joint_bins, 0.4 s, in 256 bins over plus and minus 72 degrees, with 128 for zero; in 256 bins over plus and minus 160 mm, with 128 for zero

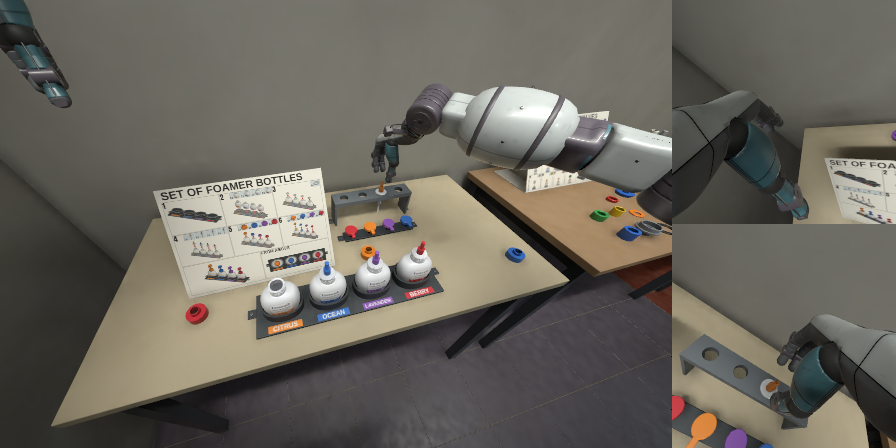R joints 111 61 -84 100 65 -63 41, 814 -340 195, -1 1 -100, 100 5 -1, 46, tips 21 25 153, 34 91 154, 9 91 154. L joints -5 131 51 107 91 -83 79, 700 300 502, -1 0 -100, -85 -52 1, 119, tips 21 14 152, 30 -130 154, 6 -130 154. Torso joints 445. Base. Head -14 44. Camera 214 -20 585, 70 -18 -69, -25 -97 0

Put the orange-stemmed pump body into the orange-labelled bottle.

128 127 127 125 127 129 130 98 128 128 128 128 128 128 128 128 128 128 128 128 128 128 128 128 255 128 128 128 128 128 128 128 128 128 127 128 128 128 128 128
